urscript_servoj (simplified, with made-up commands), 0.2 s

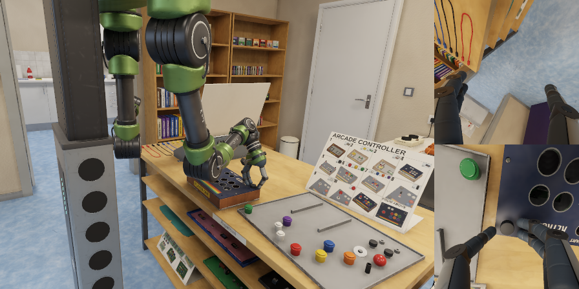R joints -29 15 89 -41 -112 -86, 511 -64 876, 0 0 -100, -19 98 0, 34, tips 0 -26 146, 12 25 147, -12 25 147. L joints 69 -9 126 -30 -113 -46, 165 595 941, 16 53 -83, -85 -36 -39, 126, tips 0 75 145, 12 -74 147, -12 -74 147. Torso joints 665. Base. Camera -236 -837 1366, 55 78 -29, 82 -57 4
right: servoj([-0.4978, 0.2582, 1.5544, -0.7237, -1.9495, -1.4980])
right: rq_move(186)
right: set_thumb([0.000, -0.026, 0.146])
right: set_index([0.012, 0.025, 0.147])
right: set_middle([-0.012, 0.025, 0.147])
left: servoj([1.2042, -0.1544, 2.2049, -0.5213, -1.9808, -0.8027])
left: rq_move(0)
left: set_thumb([0.000, 0.075, 0.145])
left: set_index([0.012, -0.074, 0.147])
left: set_middle([-0.012, -0.074, 0.147])
set_torso([0.665])
set_base([0.000, 0.000, 0.0000])

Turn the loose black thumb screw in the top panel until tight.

right: servoj([-0.5041, 0.2032, 1.6272, -0.7187, -1.8000, -1.7016])
right: rq_move(204)
right: set_thumb([0.000, -0.021, 0.145])
right: set_index([0.012, 0.021, 0.146])
right: set_middle([-0.012, 0.021, 0.146])
set_base([0.000, 0.000, 0.0004])
